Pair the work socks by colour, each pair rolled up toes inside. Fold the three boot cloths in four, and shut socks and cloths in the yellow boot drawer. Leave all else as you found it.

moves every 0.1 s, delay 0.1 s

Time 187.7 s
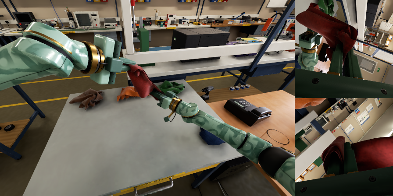C540 R507588371426497567444448436004e597587282 L489541339556543571527410533007e391538282 E497540

R500500499467499530500 L501516490
R500499500468499529500 L500517491
R500499500468499529500 L499518492
R500499500467499529500 L499519494
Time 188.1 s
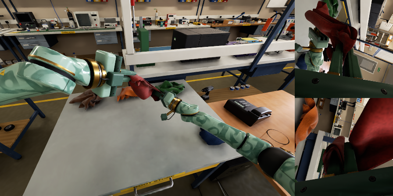C540 R507588371426497567479406473004e597588282 L489549335556542571526409533007e390543281 E497540

R501499499467499529500 L499519496500501500500
R501499499467499530500 L499519498
R500500500467499530500 L499519499
R499500500468499530500 L499519499499501501500
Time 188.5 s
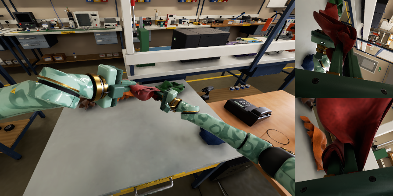C540 R507588371426498567523405522004e597587282 L489558334557543570527409533007e389549280 E497540

R500499499467499530500 L499520499
R500499499467499530500 L498520499499500501500e497508496
R500499500468499529500 L499520499499500501500
R500499500470499528500 L499518499499501500500
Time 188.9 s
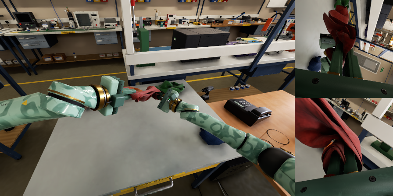C540 R507589371426497567555440558004e597588281 L489566334557544569528410534007e388552279 E497540

R500499500481499517500 L500511499
hold
hold
hold
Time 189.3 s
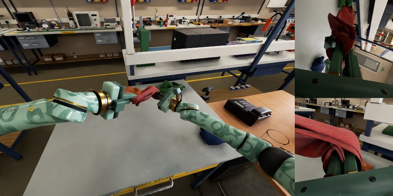C540 R507588371426498567564467569003e597587282 L489570334557545568529411535007e388555278 E497540

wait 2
R501500499486499514500 L500504503500500501500
R501500499471499527500 L501508507
R500500500466499530500 L502510508500501500500
R499499500466499530500 L502510507500501500500
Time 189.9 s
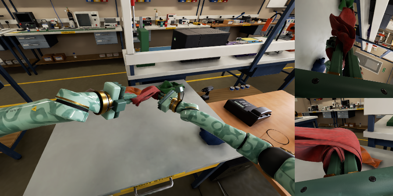C540 R507589371426497567567504574003e597588281 L489572336557546568529411535007e389556278 E497540

R500499499466499531500 L501510508
R500499499466499532500 L502510508499501500500
R500499500467499531500 L502510508
R500499500467499531500 L501510507
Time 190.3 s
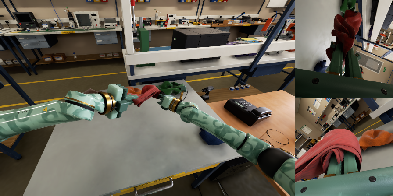C540 R507589371426497567548568556003e597588281 L490577340558546567530411535007e390559279 E497540

R500499499466498531500 L501510507500500501500
R500499499466498531500 L502510508500501501500
R501499500466499531500 L502510508
R500500500467499530500e492514493 L501510508
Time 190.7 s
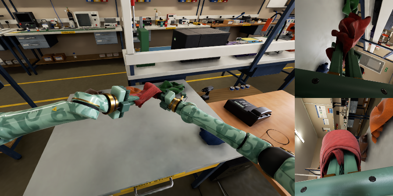C540 R507588371426497567507599512003e597588281 L490581344558547566531412535007e392561280 E497540

R499498499467499531500e484523487 L501510507
R500499499469499529500e482523487 L502509506500501500500
R501499500481499518500 L500505504
R501499500493500506500
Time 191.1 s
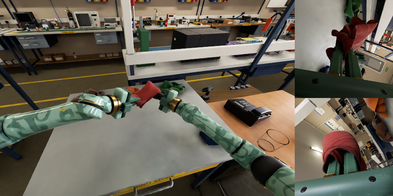C540 R507588371426497567469590469003e592595277 L491585347559547566531412535007e393562280 E497540

R501499500e499501499
hold
hold
hold
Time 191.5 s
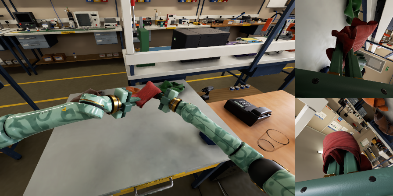C540 R507589371426497567464586464003e591596277 L491586347559547566531412535007e393562280 E497540

R500499500489499511500 L502502503
R500499500477499521500 L504503506
R500499500473499525500e497503498 L505504507
R500499499473499525500 L504504508499500500500
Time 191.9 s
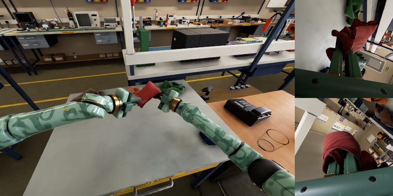C540 R507588371426497567449567446003e590597276 L492587349559547566531412535007e395563281 E497540

R500499499472499525500 L504504508e506497506
R500499500473499525500 L504504507
R500499500473499525500e495505497 L504504508
R500499500472499525500 L504504508
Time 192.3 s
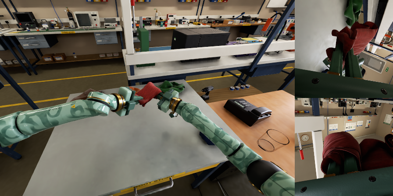C540 R507588371426497567435525428003e590597276 L494589352559547566531412535007e397563283 E497540

R500499499472499525500 L504504508
R501499499475499523500 L504504507
R500499500484500515500
R500499500
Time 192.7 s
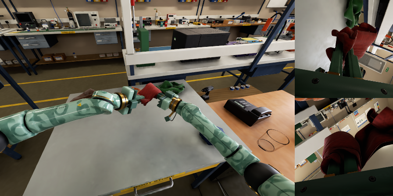C540 R507588371426497567437471428003e588599275 L496591356559547566531412535007e400563285 E497540

L500500499
hold
hold
hold
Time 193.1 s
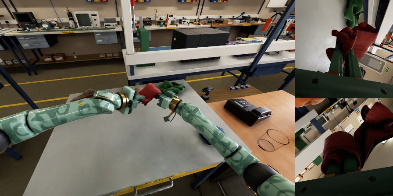C540 R507588371426497567438465430003e588599275 L496591357559547566531412535007e401563285 E497540

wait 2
R500499499499499501500
R499497498497499503500
R497495497493498506500e507492505
R495493496490497509500e513485510
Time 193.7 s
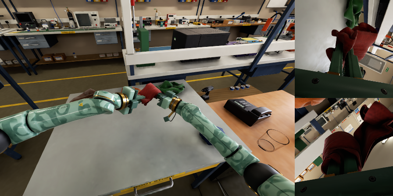C540 R506588371425497566440461431003e589598276 L496591356559547566531412535007e401563285 E497540

R495493496489496511500e517480513
R496494496487497512500e518476515
R498494497484498514500e517475514
R499494498480498517500e512480511
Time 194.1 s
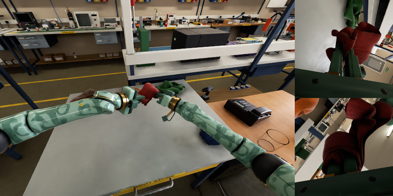C540 R504586369423497564449443435003e594591280 L496591357559547566531412535007e401564285 E497540

R500496500476498519500
R501497501475499521500
R503497502474501522500
R504498503474501522500
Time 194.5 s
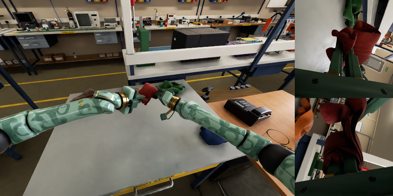C540 R503585369422497563473411462003e598585283 L496590357559546566531411535007e401564285 E497540

R506500504474502521500
R507502505477502520500
R508503506481502517500 L497504498
R508503506485503514500
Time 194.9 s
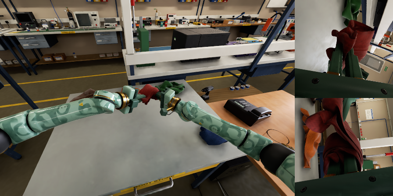C540 R504587369424498565497400493003e598585283 L497590357560546566530411534007e401564285 E497540

R507502505489503510500
R506500504494502506500
hold
hold
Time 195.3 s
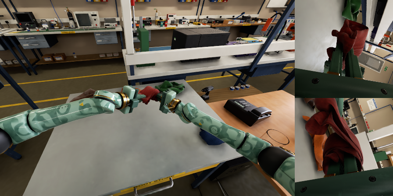C540 R505589370425498566510401509003e597587282 L497590357560546566530411534007e401564285 E497540

R505496504499501502500
hold
hold
hold
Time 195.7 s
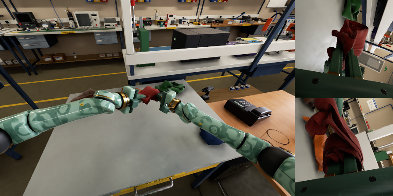C540 R505589370425498566511401509003e597587282 L497590357560546566530411534007e401564285 E497540

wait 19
L500499499500500500500
hold
hold
L497502498
L497502498499500501504
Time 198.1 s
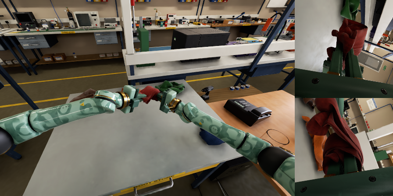C540 R506589370425498566511401509003e597587282 L498589357560545566529410534007e401564286 E497540

hold
L498499498500500501497
L500499499500500501495
hold
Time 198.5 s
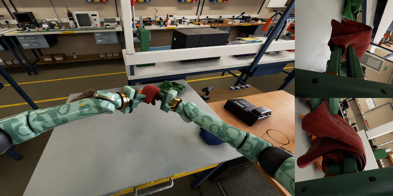C540 R507589371426497567512401510003e597587282 L497590357560546566530411534010e401564285 E497540

L500499500500500500507
hold
hold
hold
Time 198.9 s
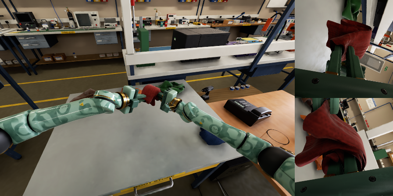C540 R507589371426498567512401510003e597587282 L497590357560546566530411534010e401564285 E497540

hold
hold
hold
hold
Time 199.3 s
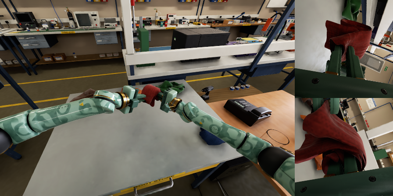C540 R507589371426498567512401510003e597587282 L497590357560546566530411534010e401564285 E497540

hold
hold
hold
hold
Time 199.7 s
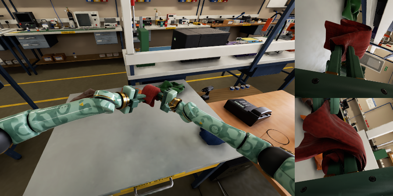C540 R507589371426498567512401510003e597587282 L497590357560546566530411534010e401564285 E497540

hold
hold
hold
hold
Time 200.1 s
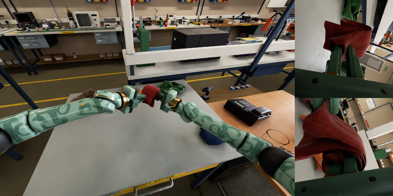C540 R507589371426498567512401510003e597587282 L497590357560546566530411534010e401564285 E497540

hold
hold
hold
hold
